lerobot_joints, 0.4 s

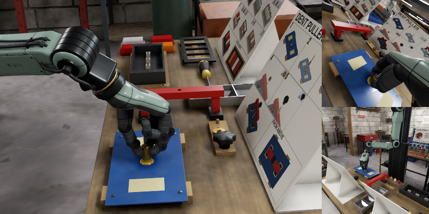R joints 40 -5 102 28 -73 -51, 461 -184 55, -1 0 -100, 99 14 0, 8, tips 19 42 149, 32 67 150, 7 70 149, -14 49 72. Torso joints 838. Camera 262 -1073 534, 24 89 -39, 96 -28 -5
{"j1.pos": 40.2, "j2.pos": -5.1, "j3.pos": 101.6, "j4.pos": 28.2, "j5.pos": -72.5, "j6.pos": -51.2, "grip.pos": 7, "thumb_x.pos": 18.7, "thumb_y.pos": 41.8, "thumb_z.pos": 148.6, "index_x.pos": 31.7, "index_y.pos": 67.4, "index_z.pos": 149.9, "middle_x.pos": 6.9, "middle_y.pos": 69.8, "middle_z.pos": 149.0, "ring_x.pos": -13.5, "ring_y.pos": 49.2, "ring_z.pos": 72.4, "t1.pos": 837.9}

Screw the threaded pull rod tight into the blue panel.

{"j1.pos": 33.4, "j2.pos": -9.8, "j3.pos": 106.2, "j4.pos": 12.2, "j5.pos": -61.4, "j6.pos": -20.7, "grip.pos": 0, "thumb_x.pos": 24.3, "thumb_y.pos": 71.3, "thumb_z.pos": 137.3, "index_x.pos": 28.2, "index_y.pos": 53.4, "index_z.pos": 144.2, "middle_x.pos": 6.9, "middle_y.pos": 57.5, "middle_z.pos": 143.2, "ring_x.pos": -13.5, "ring_y.pos": 51.0, "ring_z.pos": 68.0, "t1.pos": 838.0}
